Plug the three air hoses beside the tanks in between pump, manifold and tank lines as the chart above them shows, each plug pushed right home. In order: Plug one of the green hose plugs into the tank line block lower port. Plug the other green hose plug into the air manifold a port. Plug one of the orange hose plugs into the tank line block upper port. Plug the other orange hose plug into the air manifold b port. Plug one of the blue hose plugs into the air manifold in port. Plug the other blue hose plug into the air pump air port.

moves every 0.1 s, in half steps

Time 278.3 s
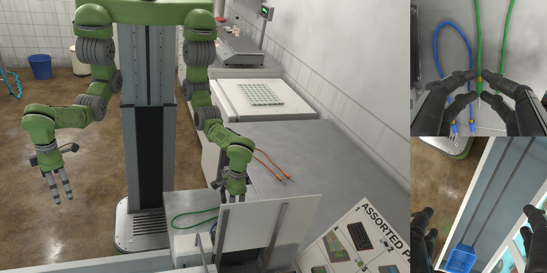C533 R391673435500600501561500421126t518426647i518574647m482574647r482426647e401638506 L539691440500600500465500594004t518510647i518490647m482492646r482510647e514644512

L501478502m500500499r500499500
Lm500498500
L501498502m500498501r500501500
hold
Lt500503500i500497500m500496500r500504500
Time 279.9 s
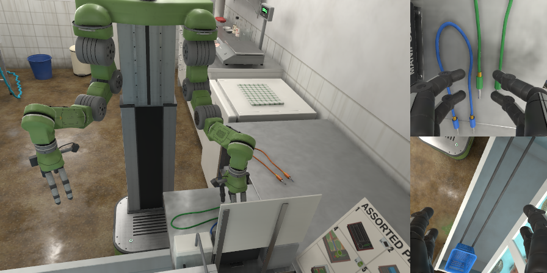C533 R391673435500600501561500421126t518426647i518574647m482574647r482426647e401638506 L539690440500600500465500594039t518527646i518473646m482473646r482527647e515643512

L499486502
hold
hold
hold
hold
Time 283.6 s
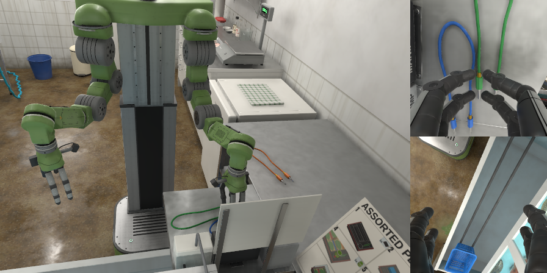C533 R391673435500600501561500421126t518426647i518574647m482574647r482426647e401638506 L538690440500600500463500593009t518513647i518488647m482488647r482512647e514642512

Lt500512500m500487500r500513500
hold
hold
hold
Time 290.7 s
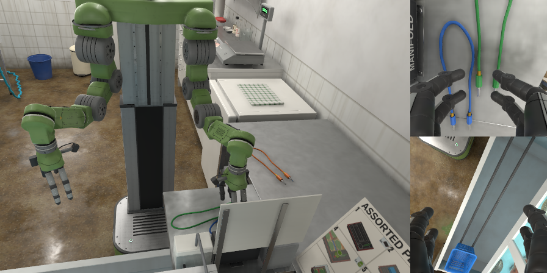C533 R391673435500600501561500421126t518426647i518574647m482574647r482426647e401638506 L538688441500600500462500592039t518527647i518472647m482473647r482527646e514642513

hold
L499514502t500496500i500505500m500504500r500496500
L499530504502498499500t500490497i500513497m500514496r500487497
L499548504t500498500i500502500m500502500r500499500
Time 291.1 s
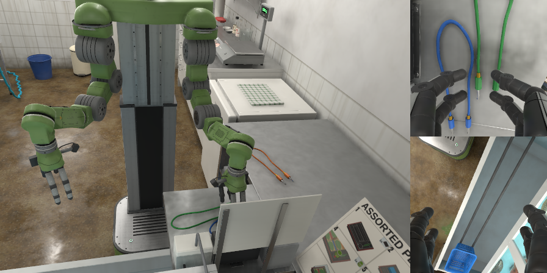C533 R391673435500600501561500421126t518426647i518574647m482574647r482426647e401638506 L538691441500600500461500592030t518523646i518477646m482477646r482523646e514643513

L499558504t500494498i500508498m500509498r500492498
L499550504t500502501i500497501m500496501r500503501
L499530502m500497501r500502501
L499512502
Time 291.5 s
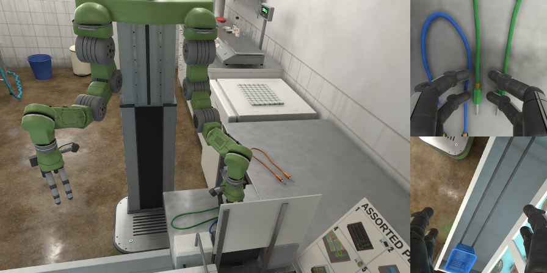C533 R391673435500600501561500421126t518426647i518574647m482574647r482426647e401638506 L538701441500600501461499592026t518522646i518479646m482479646r482521646e514648514

L499502502i500498501
Lm500497501
Lm500497501
Lm500496501
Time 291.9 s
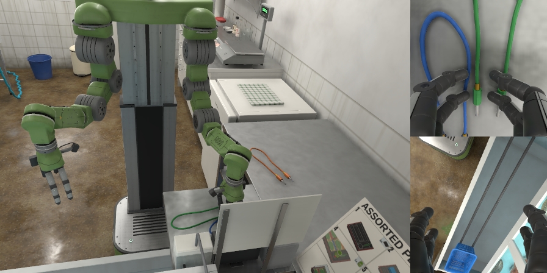C533 R391673435500600501561500421126t518426647i518574647m482574647r482426647e401638506 L538701441501600500461500592029t518522646i518477647m482479646r482522646e514648514

L501502502t500496500i500505500m500503501r500496500
hold
Lt500495500i500505500m500503501r500496500
Lt500496500i500506499m500504500r500496500
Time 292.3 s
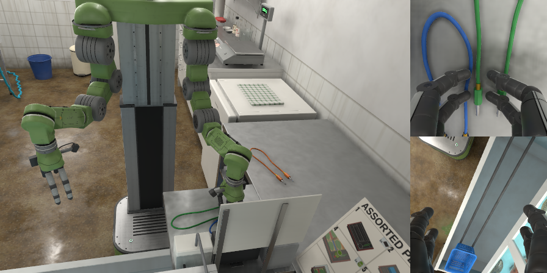C533 R391673435500600501561500421126t518426647i518574647m482574647r482426647e401638506 L538701441501600500461500592021t518518646i518481647m482481647r482519646e514648514

Lt500496500i500506500m500505500r500496500
Lt500496500i500505500m500505500r500496500
Lt500496500i500505500m500505500r500496500
Lt500496500i500505500m500505500r500496500
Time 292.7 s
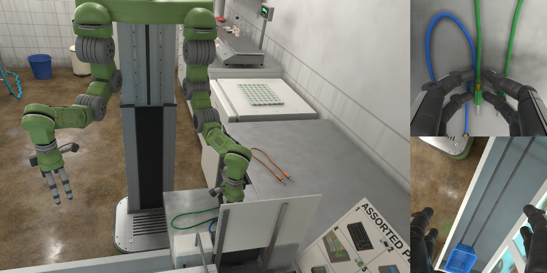C533 R391673435500600501561500421126t518426647i518574647m482574647r482426647e401638506 L538701441501600500461500592010t518513646i518487647m482485647r482514646e514648514

Lt500497500m500505500r500496500
Lt500496499i500507497m500506498r500494498
Lt500494498i500510496m500510497r500491497
hold
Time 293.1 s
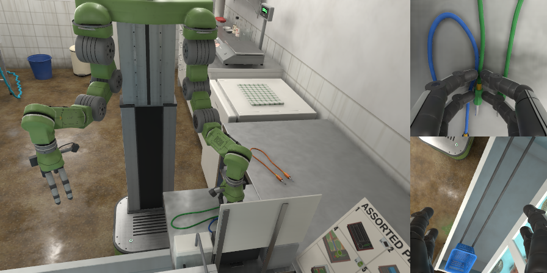C533 R391673435500600501561500421126t518426647i518574647m482574647r482426647e401638506 L538701441501600500461500592001t518508646i518491646m482488646r482512646e514648514

Lm500509497r500491497
Li500507497
hold
Lt500502501i500498501m500502500r500497500
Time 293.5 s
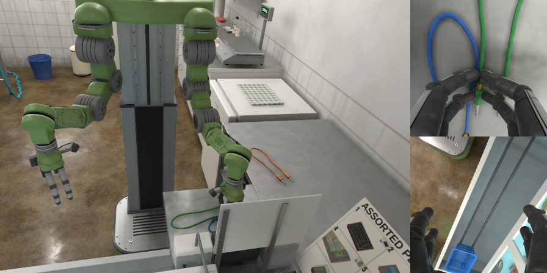C533 R391673435500600501561500421126t518426647i518574647m482574647r482426647e401638506 L538701441501600500461500592000t518508646i518492646m482488646r482512647e514648514

Lt500503502
Li500497501m500503501r500496500
Lt500502501i500498500r500494499
Lt500500499i500499500m500504500
